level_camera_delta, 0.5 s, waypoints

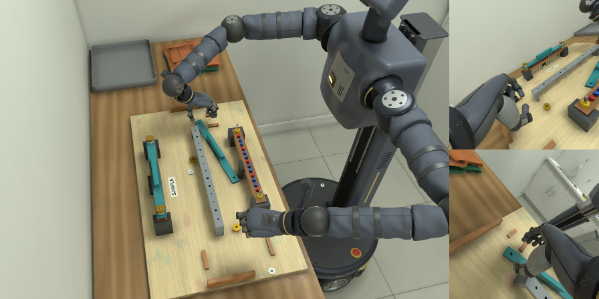R -78 1068 1125, 0 100 0, 86 0 52, 54, tips 15 14 124, 21 82 125, 4 85 125, -13 85 122, -28 87 109. L 88 996 615, -23 91 34, 97 26 -5, 8, tips 18 -30 106, 18 -64 108, 7 -44 74, -10 -40 66, -21 -39 59. Base. Camera 1143, 1 75 67, 100 -1 0

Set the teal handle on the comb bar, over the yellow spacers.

R516472464500503500477t500511500i500488500m500484500r500485500l500484501 L507518495480482503501t500500500m500500499r500500500l500500500 B500500500
